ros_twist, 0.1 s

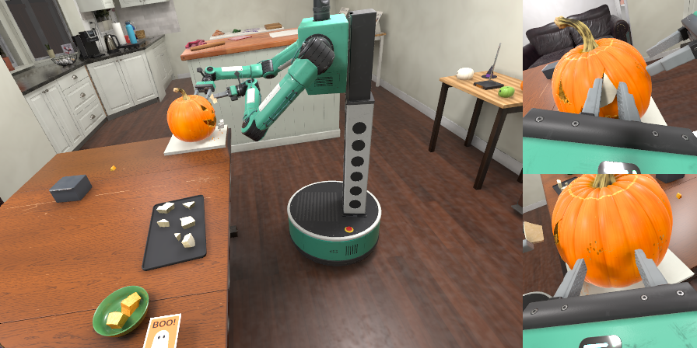R 757 -105 982, 8 90 -42, 100 -9 0, 70. L 632 -36 1010, 97 20 -11, 13 -89 -43, 22. Base. Camera 38 1480 1489, 22 -82 -54, -98 -18 -12

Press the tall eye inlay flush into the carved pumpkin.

right_twist: {linear: {x: 0.000, y: 0.000, z: 0.000}, angular: {x: 0.00, y: 0.00, z: 0.00}}
right_gripper: {position: 0.070}
left_twist: {linear: {x: 0.000, y: 0.000, z: 0.000}, angular: {x: 0.00, y: 0.00, z: 0.00}}
left_gripper: {position: 0.020}
cmd_vel: {linear: {x: 0.000, y: 0.000}, angular: {z: 0.00}}
